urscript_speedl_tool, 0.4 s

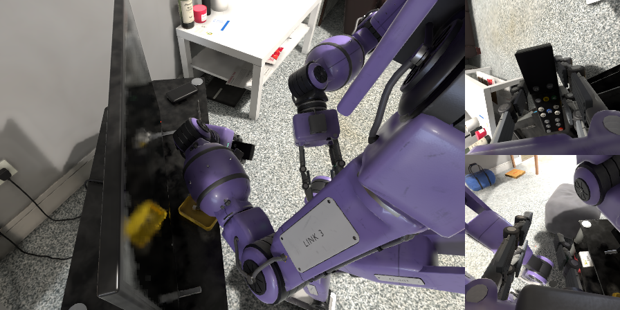R 196 503 284, 9 43 -90, -98 22 1, 46. L 14 681 534, 42 78 46, -22 58 -78, 49. Camera 801, 1 80 60, 100 -1 0

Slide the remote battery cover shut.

speedl(in_tool([0.004, -0.023, -0.005, 0.08, 0.06, -0.01]), a=5) # right
rq_move(164) # right
speedl(in_tool([-0.123, -0.025, 0.023, -0.51, -0.12, 0.47]), a=5) # left
rq_move(176) # left
